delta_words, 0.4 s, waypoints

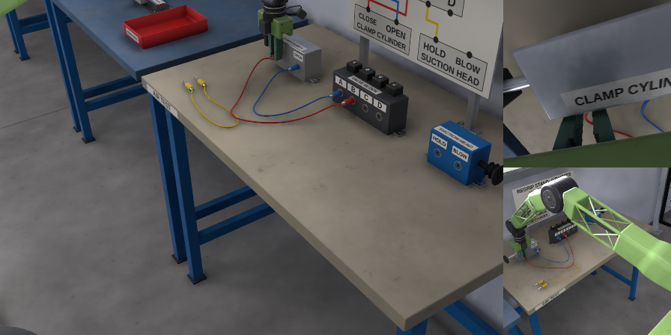R 31 821 1689, -1 100 0, 53 0 -85, 13. Base. Camera 853, -3 58 81, 100 5 0

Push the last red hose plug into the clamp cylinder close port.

R tipaway 0 open 12 B500500500
